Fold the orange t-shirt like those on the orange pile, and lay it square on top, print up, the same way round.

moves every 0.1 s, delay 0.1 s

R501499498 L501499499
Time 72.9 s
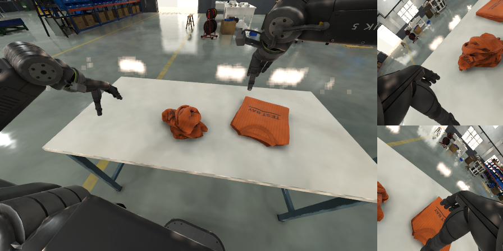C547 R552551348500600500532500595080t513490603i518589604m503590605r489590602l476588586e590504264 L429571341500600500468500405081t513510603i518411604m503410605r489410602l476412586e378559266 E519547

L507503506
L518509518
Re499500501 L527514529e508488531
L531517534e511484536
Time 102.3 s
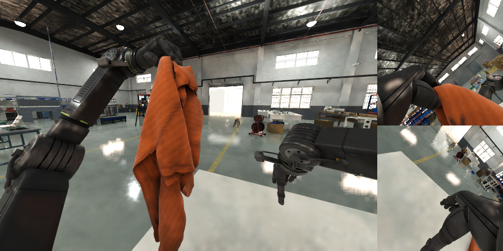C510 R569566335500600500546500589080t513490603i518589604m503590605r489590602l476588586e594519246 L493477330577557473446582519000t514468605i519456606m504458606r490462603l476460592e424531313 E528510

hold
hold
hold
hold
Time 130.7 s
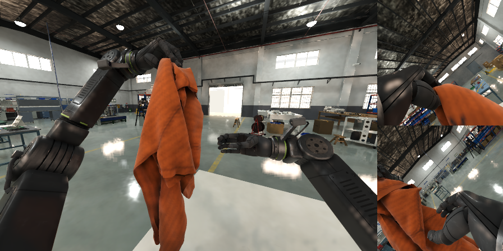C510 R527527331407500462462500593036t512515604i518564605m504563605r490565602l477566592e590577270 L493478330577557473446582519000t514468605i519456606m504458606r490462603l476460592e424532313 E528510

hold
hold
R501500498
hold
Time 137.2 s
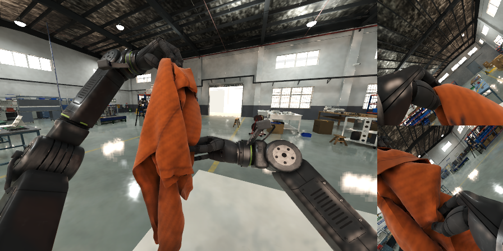C510 R502527323407500462462500593003t513531605i518545606m504547605r490544602l476545592e585579273 L493478330577557473446582519000t514468605i519456606m504458606r490462603l476460592e424532313 E528510

Rt500507500m500495500r500495500l500496500
Rt500503499m500494499
Rt500507498i499497499m500496499
Rt502522492i499491496m500494496
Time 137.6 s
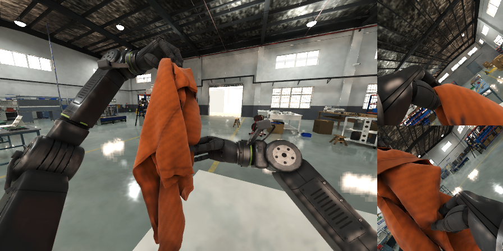C510 R502527323407500462462500593001t512530607i518543606m503544607r490539603l477540592e585579273 L493478330577557473446582519000t514468605i519456606m504458606r490462603l476460592e424532313 E528510

Rt504536483i498484492m501491494
Rt506545473i497478488m501488492
hold
hold
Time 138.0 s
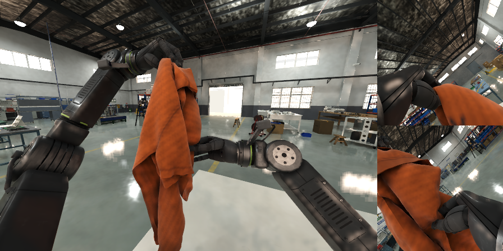C510 R502527323407500462462500593000t513533606i518544606m505545606r490538602l477540592e585579273 L493478330577557473446582519000t514468605i519456606m504458606r490462603l476460592e424532313 E528510

hold
Rt506542474
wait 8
R500499498e503496499
R500496498e503493499 L501495497
R500490497e500489500 L501490497e504491502
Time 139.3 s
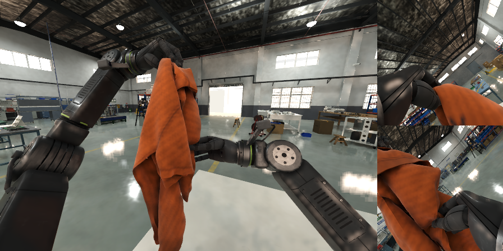C510 R501527323407500462462500593000t514535605i519545606m504544606r490538602l477540592e585579272 L493478330577557473446582519000t514468605i519456606m504458606r490462603l476460592e424532313 E528510

R501483497500500500500e498485501 L501483497e504485502
R501477497e498479501 L500478498e504479502
R501472498e498473502 L500472498e505473501
R500471498e498473502 L500471498e505472500
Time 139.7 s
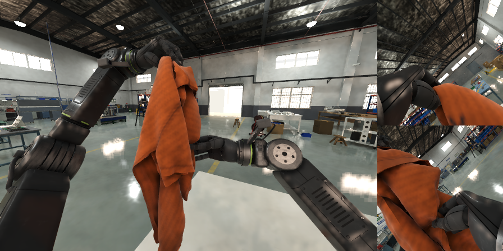C510 R502527322407500462462500593000t514535605i519545606m504544606r490538602l477540592e585578272 L493477330577557473446582519000t514468605i519456606m504458606r490462603l476460592e424532313 E528510

R500473498e498474502 L500472497e505473500
R500478498e498479501 L501477497e502478501
R501478498e499479501 L501478498e502478501
R501479498e499480500 L501480498e501479502
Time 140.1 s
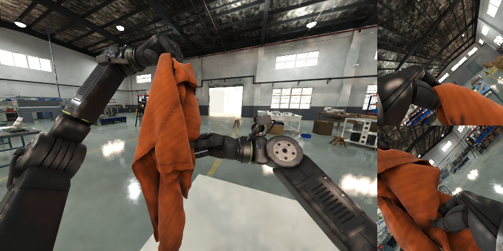C510 R501525322408500462462500592000t514535605i519545606m504544606r490538602l477540592e585576273 L493476330577557473446582519000t514468605i519456606m504458606r490462603l476460592e426530313 E528510

R501479498e499479500 L500478498e501479501
R500477498e498477501 L500476497e502477501
R500476498e498477501 L500475497e502476501
R500476498e498476501 L501476497e502476501
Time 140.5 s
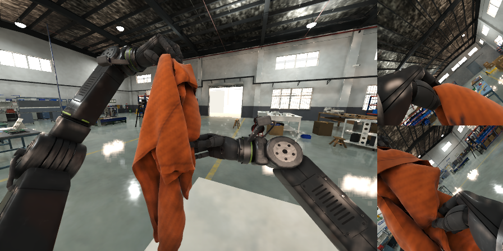C510 R501525322407500462462500593000t514535605i519545606m504544606r490538602l477540592e585577272 L493476330577557473446582519000t514468605i519456606m504458606r490462603l476460592e425531313 E528510

R501477498e499477500 L501477498e502477501
R501478498e499478500 L501478498e502477501
R501478498e499478501 L501478498e502477501
R501478498e498479501 L501478498e502478501
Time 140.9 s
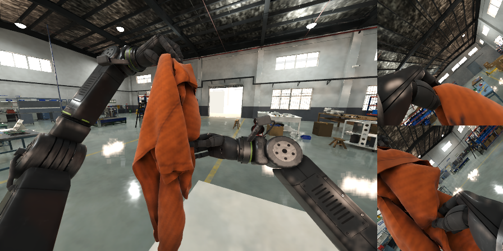C510 R501525323407500462462500593000t514535605i519545606m504544606r490538602l477540592e585576273 L493476330577557473446582519000t514468605i519456606m504458606r490462603l476460592e425530313 E528510

R501478497e498479501 L500478497e501478501
R500478497e498479501 L500478497e501478501
R500478497e499478500 L500477497e502478501
R500478498e499478500 L501478498e502478502
